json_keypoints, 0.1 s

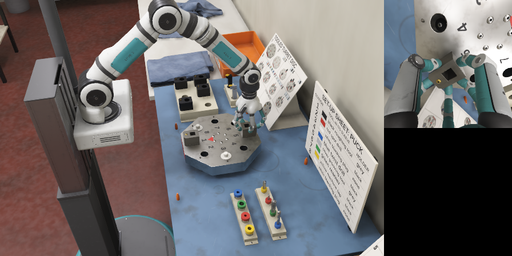R 629 42 124, 0 -1 -100, -1 100 -1, 43, tips 0 -34 146, 36 -11 146, 14 23 145, -15 23 146, -38 -12 146. Base. Camera 278 -1207 1192, 7 77 -64, 99 -14 -6
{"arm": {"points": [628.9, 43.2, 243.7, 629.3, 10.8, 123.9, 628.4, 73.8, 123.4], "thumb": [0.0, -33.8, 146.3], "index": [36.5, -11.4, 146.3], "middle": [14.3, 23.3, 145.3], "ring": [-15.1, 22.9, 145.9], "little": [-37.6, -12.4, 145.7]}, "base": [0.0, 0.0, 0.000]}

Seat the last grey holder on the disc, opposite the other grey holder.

{"arm": {"points": [629.0, 43.7, 243.8, 629.2, 10.2, 124.1, 628.1, 74.8, 123.5], "thumb": [0.0, -34.1, 146.1], "index": [37.1, -11.2, 146.0], "middle": [15.5, 23.0, 145.2], "ring": [-16.1, 23.3, 145.8], "little": [-37.8, -12.0, 145.5]}}
